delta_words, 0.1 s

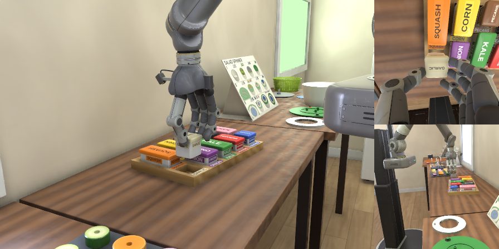R 9 235 868, 3 100 4, 62 -5 78, 50, tips 0 -37 176, 30 35 178, 0 36 179, -30 21 175. Base. Camera 1220, 0 24 97, 100 2 0

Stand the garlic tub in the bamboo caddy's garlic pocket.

R down 22 cw 2 close 14t500520495i500487497m500484496r500500500 B500500500
